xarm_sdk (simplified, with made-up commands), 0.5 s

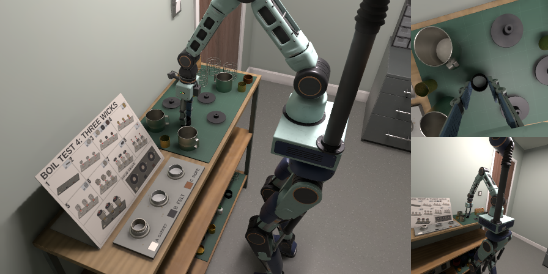R 489 12 47, 8 1 -100, 2 -100 -1, 44. Base. Camera -32 1083 1004, 28 -69 -67, -93 -38 0
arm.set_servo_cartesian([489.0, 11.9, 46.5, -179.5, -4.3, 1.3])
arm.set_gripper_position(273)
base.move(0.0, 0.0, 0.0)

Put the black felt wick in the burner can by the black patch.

arm.set_servo_cartesian([488.6, 13.3, 93.0, -179.5, -4.3, 1.3])
arm.set_gripper_position(225)
